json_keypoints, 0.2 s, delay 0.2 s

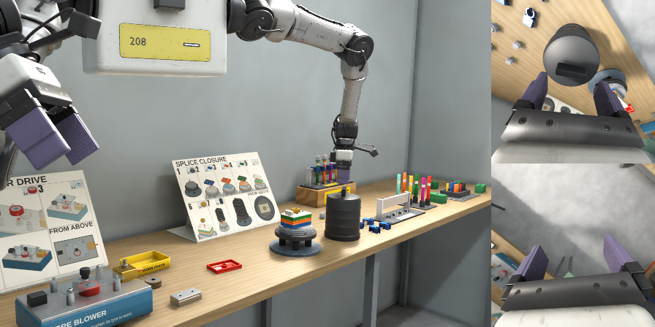R 545 -285 438, 34 46 -82, 88 -46 10, 94. L -147 729 212, 0 0 -100, 72 -69 0, 78. Base. Camera 1092 -363 502, -86 48 -15, 49 87 1
{"right": {"points": [504.8, -340.3, 536.0, 495.1, -258.4, 431.9, 595.6, -310.9, 443.6]}, "left": {"points": [-146.5, 729.4, 332.3, -111.3, 694.9, 212.3, -182.4, 763.0, 212.3]}, "base": [0.0, 0.0, 0.000]}

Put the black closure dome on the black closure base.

{"left": {"points": [-146.9, 734.3, 333.0, -112.4, 699.2, 213.0, -182.2, 768.6, 213.0]}, "base": [-0.1, 0.2, 0.000]}
